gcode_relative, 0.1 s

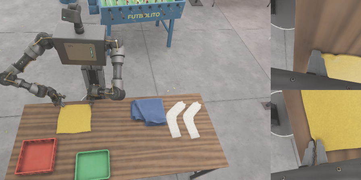R 309 -222 817, 6 25 -97, 99 11 9, 6. L 289 20 818, 11 -23 -97, 99 11 9, 0. Base. Camera 1107 312 2239, -57 8 -82, 2 100 8

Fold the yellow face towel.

T1 G91 G1 X0.0 Y0.0 Z0.0 A0.0 B0.0 C0.0 S7.6
T2 G91 G1 X0.0 Y0.0 Z0.0 A0.0 B0.0 C0.0 S0.1
